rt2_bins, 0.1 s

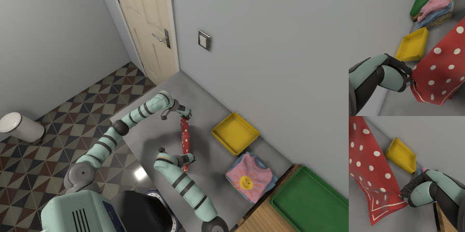R 497 38 137, 3 -1 -100, 95 -31 3, 0, tips 13 39 102, 17 47 105, 3 45 104. L 646 233 139, 4 -4 -100, -75 66 -6, 0, tips 14 -37 102, 22 -47 105, 4 -43 104. Base. Camera 394 -127 983, 22 43 -88, 78 -61 -11

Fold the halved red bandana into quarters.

0 124 131 134 128 128 132 255 128 128 128 128 128 128 128 128 128 124 131 132 128 128 128 255 128 128 128 128 128 128 128 128 128 128 128 128
